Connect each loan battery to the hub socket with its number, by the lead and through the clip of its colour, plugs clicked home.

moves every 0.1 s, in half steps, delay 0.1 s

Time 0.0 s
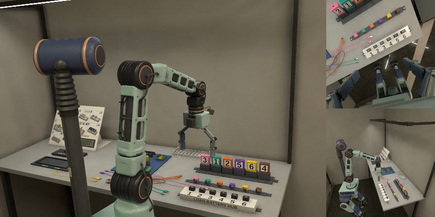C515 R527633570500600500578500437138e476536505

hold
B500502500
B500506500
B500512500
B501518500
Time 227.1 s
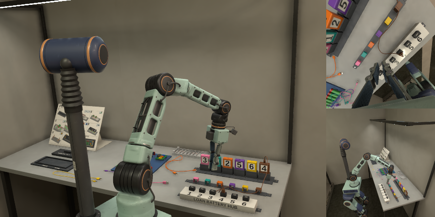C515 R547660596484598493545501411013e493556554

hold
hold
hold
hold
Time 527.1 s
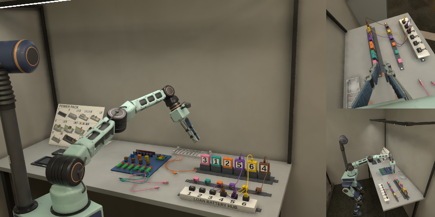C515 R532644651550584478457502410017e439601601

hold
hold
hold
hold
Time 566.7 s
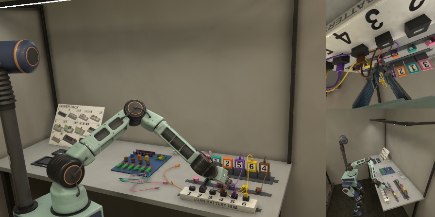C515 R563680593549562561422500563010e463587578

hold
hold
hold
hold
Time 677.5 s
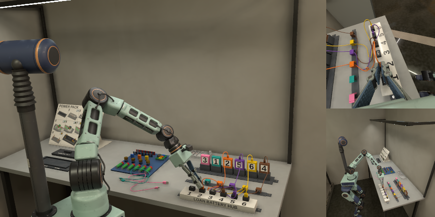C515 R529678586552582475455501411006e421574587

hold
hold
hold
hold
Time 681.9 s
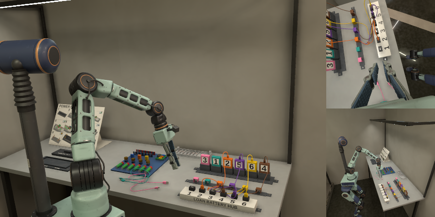C515 R498659603521597491461501408019e417552566

R409508556517494547500
R413510554519494546500
R409512556519492548500
R410514557516492549500e540518521
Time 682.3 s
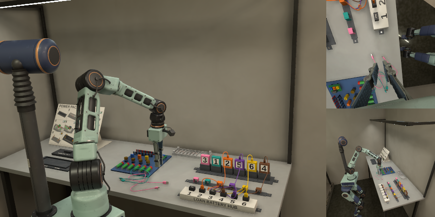C515 R478660615488599505466500406019e427551564

R410518557516492549500e537528530
R416524554516494546500e541532536
R421538551514494547500e547544544
R425554549514494544500e549558551
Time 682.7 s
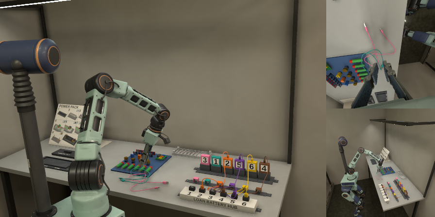C515 R459664627454588513472500404019e435558572

R431562546511496536500
R440556538507498525500
R456544526505500515500
R473530516
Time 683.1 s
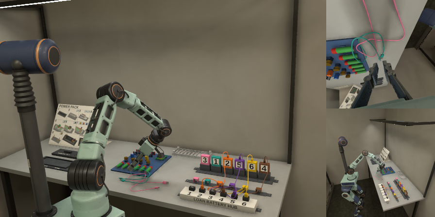C515 R445676636434574517475500403019e441569581

R488514508502500501500
hold
hold
hold
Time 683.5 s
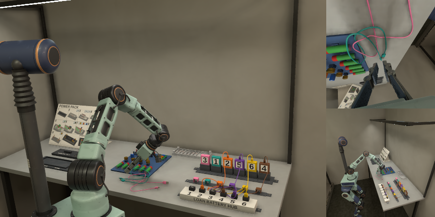C515 R442678638433572517476500403019e441570582

hold
hold
hold
hold
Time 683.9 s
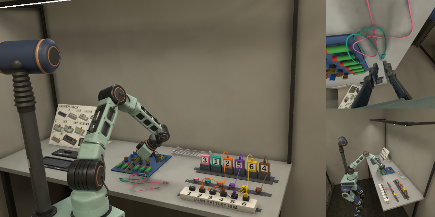C515 R442678638433572517475501403019e441570582

hold
hold
hold
hold
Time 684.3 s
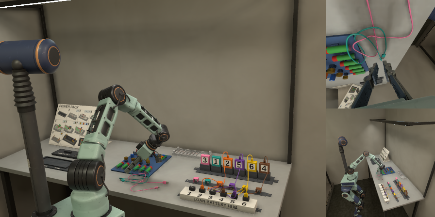C515 R442678638433572517475500403019e441570582

hold
hold
hold
hold
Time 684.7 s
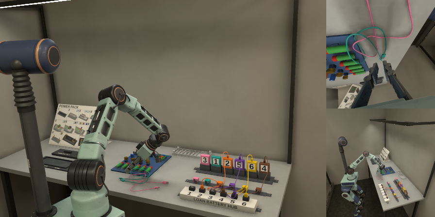C515 R442678638433572517475500403019e441570582

hold
hold
hold
hold
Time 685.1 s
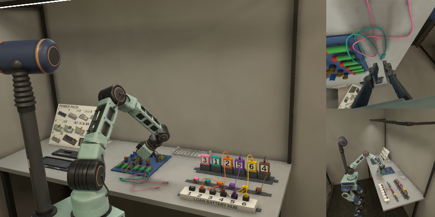C515 R442678638433572517475500403019e441570582

hold
hold
hold
hold
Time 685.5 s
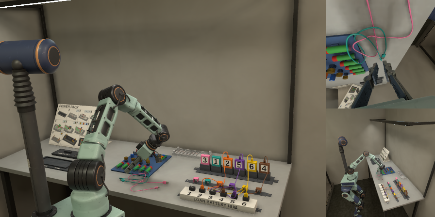C515 R442678638433572517475500403019e441570582

hold
hold
hold
hold
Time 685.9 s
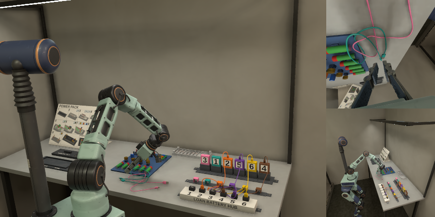C515 R442678638433572517475500403019e441570582

hold
hold
hold
hold
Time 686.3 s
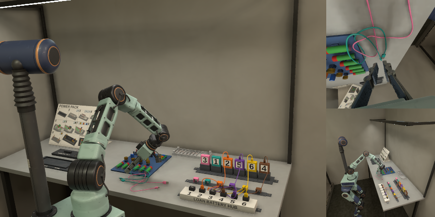C515 R442678638433572517475500403019e441570582

hold
hold
hold
hold
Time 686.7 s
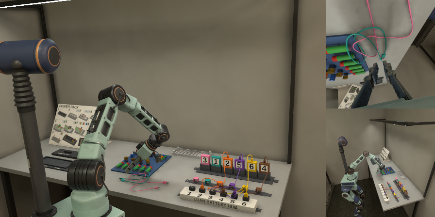C515 R442678638433572517475500403019e441570582

hold
hold
hold
hold
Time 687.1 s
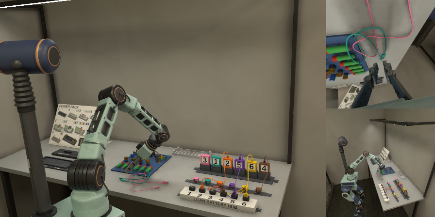C515 R442678638433572517475500403019e441570582

hold
hold
hold
hold
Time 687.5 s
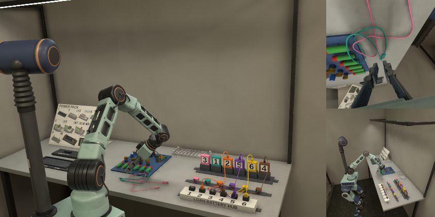C515 R442678638433572517475500403019e441570582

hold
hold
hold
hold
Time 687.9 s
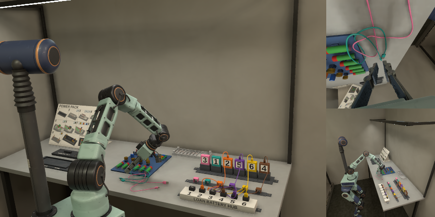C515 R442678638433572517475500403019e441570582

hold
hold
hold
hold
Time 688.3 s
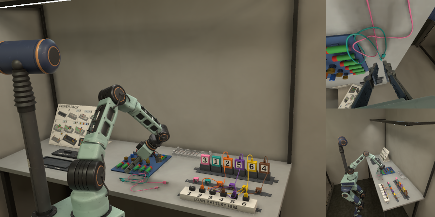C515 R442678638433572517475500403019e441570582

hold
hold
hold
hold
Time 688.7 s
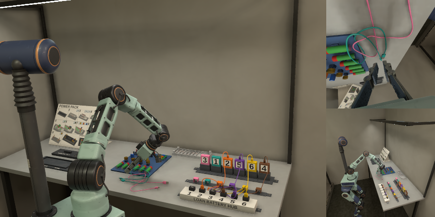C515 R442678638433572517475500403019e441570582

hold
hold
hold
hold
